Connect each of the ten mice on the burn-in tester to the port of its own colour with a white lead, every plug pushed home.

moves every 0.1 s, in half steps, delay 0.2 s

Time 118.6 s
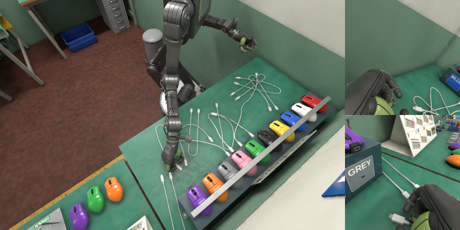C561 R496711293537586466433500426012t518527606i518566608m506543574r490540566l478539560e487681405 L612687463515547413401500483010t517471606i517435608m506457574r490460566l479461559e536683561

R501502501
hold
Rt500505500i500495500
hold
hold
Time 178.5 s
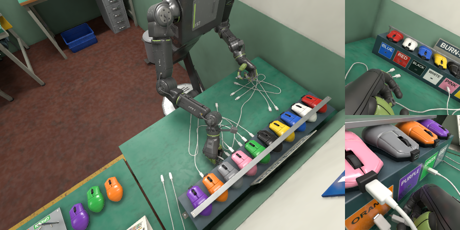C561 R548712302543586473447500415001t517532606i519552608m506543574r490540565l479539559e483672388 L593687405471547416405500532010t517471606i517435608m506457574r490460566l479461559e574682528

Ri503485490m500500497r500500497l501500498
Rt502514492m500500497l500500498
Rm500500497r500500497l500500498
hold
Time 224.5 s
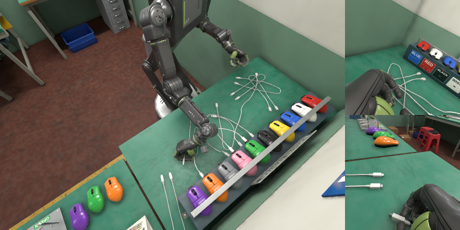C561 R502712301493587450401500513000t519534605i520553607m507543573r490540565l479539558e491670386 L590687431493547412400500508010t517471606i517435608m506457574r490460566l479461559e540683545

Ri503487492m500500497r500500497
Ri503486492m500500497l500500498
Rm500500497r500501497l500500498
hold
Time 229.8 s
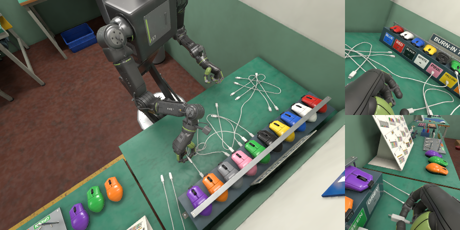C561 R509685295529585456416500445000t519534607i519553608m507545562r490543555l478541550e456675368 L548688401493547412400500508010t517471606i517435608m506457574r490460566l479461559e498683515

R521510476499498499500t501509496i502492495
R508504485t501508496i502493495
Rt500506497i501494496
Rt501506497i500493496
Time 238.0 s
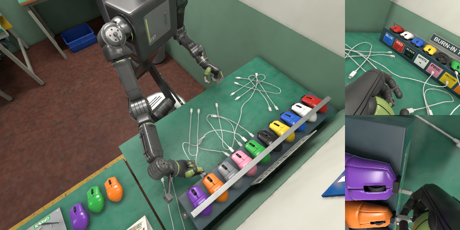C561 R525685283599509511490599505000t515537605i519554609m507545562r489543556l478541550e455663350 L548687401493547412400500508010t517471606i517435608m506457574r490460566l479461559e498682515

R499498504
Rt505518489i505481484m500500503r500499502l500499501
R499498504t503503497i501498494m500499506r501498506l501499503
Rt502492502i499511498m500498509r501498509l501497506
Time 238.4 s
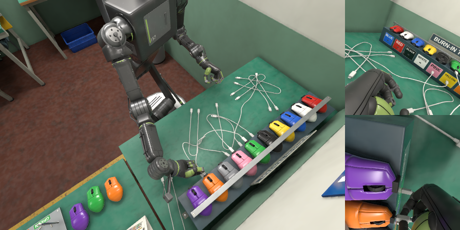C561 R525685283599509510491599504000t515537605i519554609m507545562r489543556l478541550e454663350 L548688401493547412400500508010t517471606i517435608m506457574r490460566l479461559e498682515

Rt502490501i499513499m499499509r500499508l501498507
Rt501489502i498514501r500499506
Rt500495500i499506500r500500504
Rt500499500i500501500r500500503l500500501
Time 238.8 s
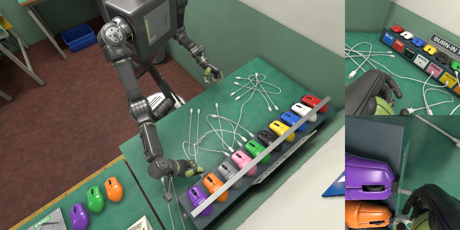C561 R525685283599509510490599504009t517530607i518564607m506543572r490540564l479538557e454663350 L548688401493547412400500508010t517471606i517435608m506457574r490460566l479461559e498682515

R499496504499498501500i500498500l500500501
R493496510486496506500t500501500
R489496515472494513500
R488496516463494529500r500500499
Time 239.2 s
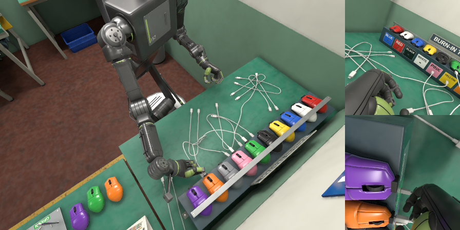C561 R524685284599510511489599503013t517527607i517567608m506543574r490540568l478538559e454663350 L548688401493547412400500508010t517471606i517435608m506457574r490460566l479461559e498682515

R491494513458494543500r500500498
R496494507459498549500
R499496504459502552500
R502498504460502553500
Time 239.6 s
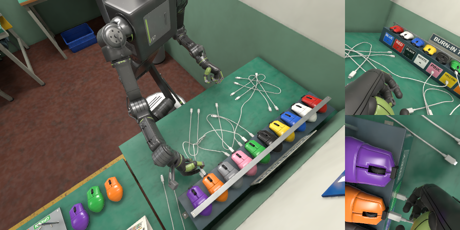C561 R522686286592538509466590474012t517528607i517567608m506543574r490540567l478539559e451667354 L548687401493547412400500508010t517471606i517435608m506457574r490460566l479461559e498682516

R502496504462502554500
R500496503460504553500
R503496503462504552500e518486492
R503496505463502553500
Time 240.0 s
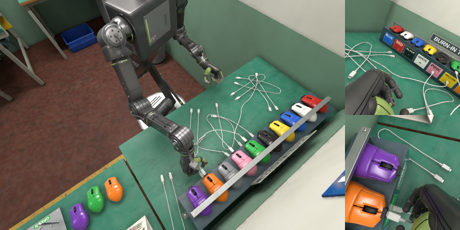C561 R521687286570571490434558453012t517528607i517567608m506543574r490540566l478539559e453666353 L548688401493547412400500508010t517471606i517435608m506457574r490460566l479461559e498682515

R502496504462502552500
R503498503467502543500
R501498501476502532500
R499496501487502518500
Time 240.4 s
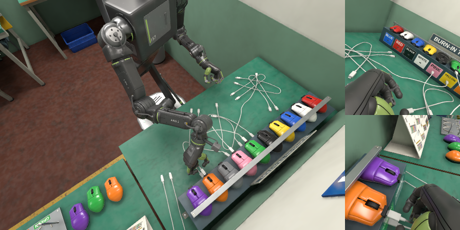C561 R521687285538586466419514444012t517528607i517567608m506543574r490540566l478539559e458663352 L548688401493547412400500508010t517471606i517435608m506457574r490460566l479461559e498683515

hold
hold
R499500504t500505500i500495500
R500500506
Ri500495500
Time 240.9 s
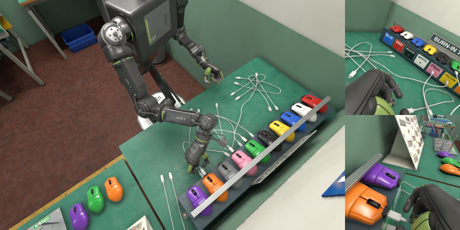C561 R520687285528587458417500444012t517528607i517567608m506543574r490540566l478539559e461662353 L548688401493547412400500508010t517471606i517435608m506457574r490460566l479461559e498683516

Ri500495500
Ri501495500 L499498501
Rt500501500i501495500
Rt500502500i501494500
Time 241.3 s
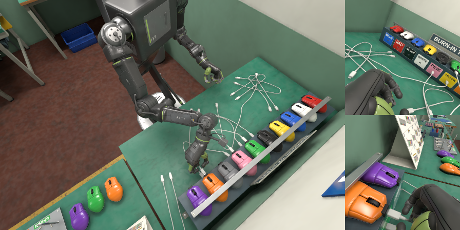C561 R521687286528587458417500444005t517532607i518562608m506543574r490540566l478539559e461662353 L548688401493547412400500508010t517471606i517435608m506457574r490460566l479461559e498683516

Rt500503500i500494500
Rt500504500i500500499
Ri500501499
Rt500499499i500498499
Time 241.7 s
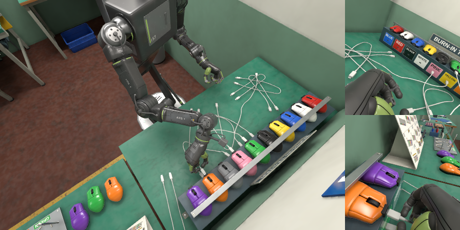C561 R521687286528587458417500444000t517534607i519556609m506543574r490540566l478539559e461663353 L548688401493547412400500508010t517471606i517435608m506457574r490460566l479461559e498683516

Rt501503497i501492497m500500499r500500498l501501499
Rt501505496i502490496m501500497r500500497l501501497
hold
R499496501t501507497i502492496m500500497r500500497l501500497
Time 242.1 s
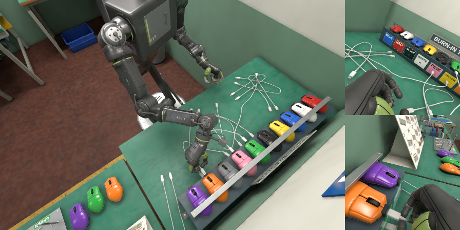C561 R521687286528587458417500444000t517536606i519556608m506543574r490540566l478539559e461663353 L548688401493547412400500508010t517471606i517435608m506457574r490460566l479461559e498683515

R499494499t500509496i501490495m500500497r500500497l500500498
R505494494500502500500t501510495i501490494m500500497l500500498
R512494489500504500500t500511494i500488493m500500497r500500497l500500498
R518492486499504499500t501512493i501487492m500500497l500501498
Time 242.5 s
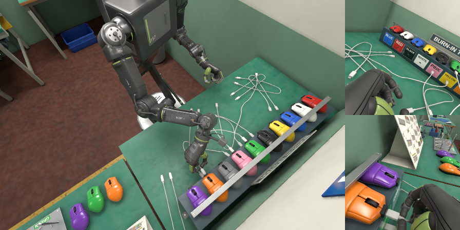C561 R520687286528587459417500444000t519537605i521552607m506543570r490540562l479539556e461663353 L548687401493547412400500508010t517471606i517435608m506457574r490460566l479461559e498683515

R516494485499504499500t502514492i503485490m500500497r500501497l500501498
R516494485499502499500t503514492m500500497l500501498
Rr500501498l500501498
R511496491499496499500m500501498
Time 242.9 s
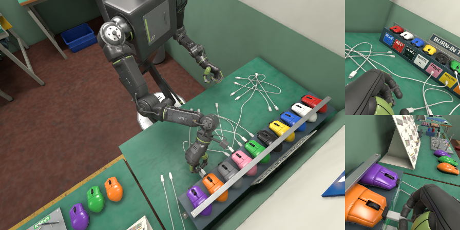C561 R520687285526587458415500448000t517538604i519552607m507543566r490540559l479540553e464661353 L548687402493547412400500508010t517471606i517435608m506457574r490460566l479461559e498683515

R505494497499494499500
R507494498r499501499l500501499
hold
hold
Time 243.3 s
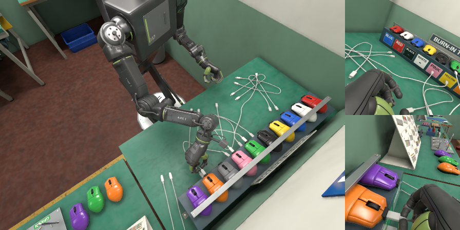C561 R520687285527586457415500447000t517539604i519552607m507544563r490541557l478541551e463661353 L548687402493547412400500508010t517471606i517435608m506457574r490460566l479461559e498683515

R504496501
R502496504m500501499r500501500
R500496503t502509495i502491494m500500502r500500501l500499501
R500496503t501499501i500503498m500500504r500499504l501498505
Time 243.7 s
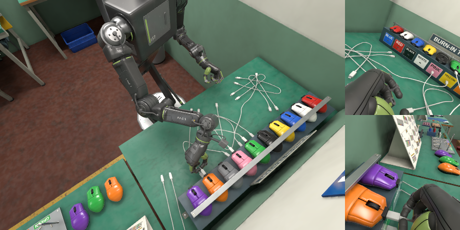C561 R520687285527586457416500446000t517538605i519552607m507544563r490542556l478542551e462662353 L548687401493547412400500508010t517471606i517435608m506457574r490460566l479461559e498683515

Rt500492503i499511500m500499510r500499506l501498506
Rt500490503i498512500r500499505l501498507
Rt500489503i498511501
Rt500495500i499504501m500500502r500500502
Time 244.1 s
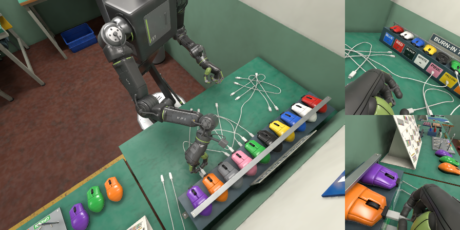C561 R520687285527586458416500446000t518537605i519556606m507544567r490541560l478540555e462662353 L548688401493547412400500508010t517471606i517435608m506457574r490460566l479461559e498683515

Rt500499499m500500502r500500502
R499496501t500502499i500498500r500500502l500500501
R499488504i500499500r500500502
R496478507
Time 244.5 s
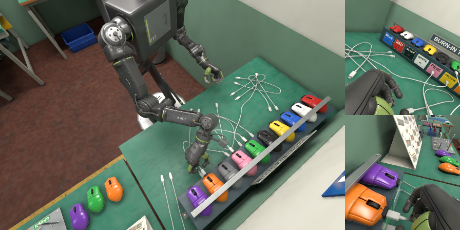C561 R520687285527586458416500446012t517528607i517566608m507544573r490541564l479539559e462662353 L548688401493547412400500508010t517471606i517435608m506457574r490460566l479461559e498683516

R488470519r500499501
R476464532e477508496
R463466547e466516499
R455470556499502499500
